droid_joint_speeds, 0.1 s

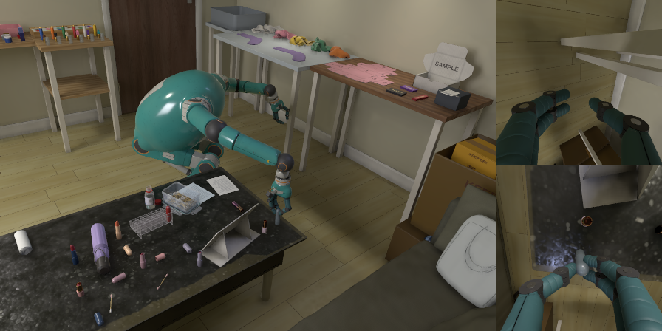R joints -44 120 72 56 114 -77 -156, 580 -603 496, 1 2 -100, -80 60 0, 6, tips 0 -11 144, 12 14 146, -12 12 146. L joints 37 76 13 127 -132 87 77, 560 414 461, 46 19 -87, 67 56 48, 27, tips 0 23 145, 12 -21 146, -12 -21 146. Torso joints 43. Base. Camera 549 -1840 1438, -8 85 -51, 99 13 6

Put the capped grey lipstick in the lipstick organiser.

[0.08, -0.02, 0.01, 0.01, -0.05, -0.08, 0.01, 1.00, 0.000, -0.024, 0.021, 0.000, 0.015, 0.015, 0.000, 0.019, 0.011, 0.00, 0.00, 0.00, 0.00, 0.00, 0.00, 0.00, 0.78, 0.000, 0.000, 0.000, 0.000, 0.000, 0.000, 0.000, 0.000, 0.000, 0.000, 0.000, 0.000, 0.00]
